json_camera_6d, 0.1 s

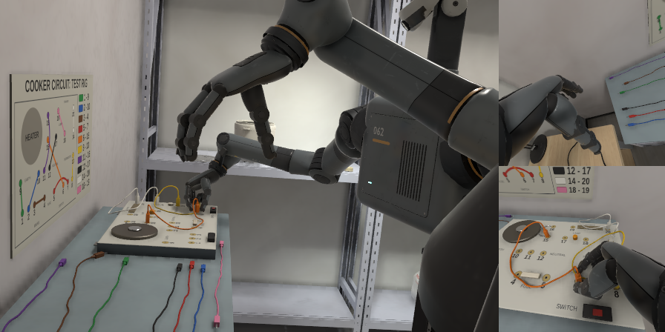R -166 131 1607, 1 91 -41, -99 8 15, 6, tips 16 30 124, 25 63 125, 6 44 74, -13 40 66. L -28 -22 671, -8 98 17, 93 1 37, 96, tips 17 13 122, 29 -106 123, 6 -107 125, -18 -107 121. Base. Camera 468, 8 -98 -17
{"right": {"position": [-0.166, 0.131, 1.607], "rotation": [-0.170, -0.402, -0.900, -0.985, 0.080, 0.151], "gripper": 0.006, "thumb": [0.016, 0.030, 0.124], "index": [0.025, 0.063, 0.125], "middle": [0.006, 0.044, 0.074], "ring": [-0.013, 0.040, 0.066]}, "left": {"position": [-0.028, -0.022, 0.671], "rotation": [-0.360, -0.188, 0.914, 0.930, 0.008, 0.368], "gripper": 0.096, "thumb": [0.017, 0.013, 0.122], "index": [0.029, -0.106, 0.123], "middle": [0.006, -0.107, 0.125], "ring": [-0.018, -0.107, 0.121]}, "base": [0.000, 0.000, 0.000]}

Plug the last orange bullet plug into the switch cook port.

{"right": {"position": [-0.166, 0.125, 1.606], "rotation": [-0.170, -0.402, -0.900, -0.985, 0.080, 0.151], "gripper": 0.007, "thumb": [0.016, 0.031, 0.124], "index": [0.025, 0.063, 0.125], "middle": [0.006, 0.044, 0.074], "ring": [-0.013, 0.040, 0.067]}, "left": {"position": [-0.028, -0.022, 0.671], "rotation": [-0.360, -0.188, 0.914, 0.930, 0.008, 0.368], "gripper": 0.096, "thumb": [0.017, 0.013, 0.122], "index": [0.029, -0.106, 0.123], "middle": [0.006, -0.107, 0.125], "ring": [-0.018, -0.107, 0.121]}, "base": [0.000, 0.000, 0.000]}
